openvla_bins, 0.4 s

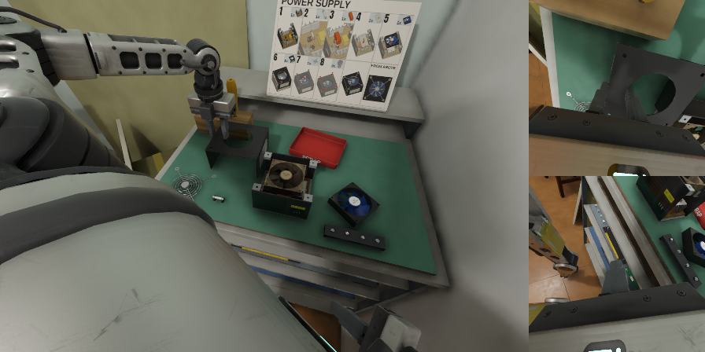R 142 259 403, -43 -10 90, 45 -88 12, 0. L -134 -127 616, 0 63 78, 97 19 -16, 31. Base. Head 44 51. Camera 506, 0 -63 -78

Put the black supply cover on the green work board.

128 128 128 128 128 128 0 128 130 129 128 128 128 47 128 128 128 128 128
